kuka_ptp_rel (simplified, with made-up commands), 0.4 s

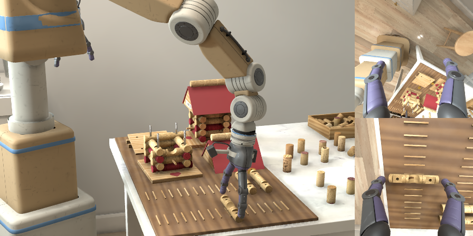R joints 62 48 -121 50 -43 19 36, 292 -520 43, -15 6 -99, 40 92 -1, 126, tips 0 -72 146, 0 71 147. L joints 107 46 -123 128 -66 -3 -3, 299 301 270, 0 0 -100, 98 17 0, 126, tips 0 75 146, 0 -74 147. Torso joints 645. Base. Camera -611 -1517 658, 57 77 -29, 80 -60 -1

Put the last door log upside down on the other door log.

R: PTP_REL {A1 -2.97, A2 -2.83, A3 -0.15, A4 -5.39, A5 1.99, A6 2.37, A7 -0.23}
R: GRIP(125.8)
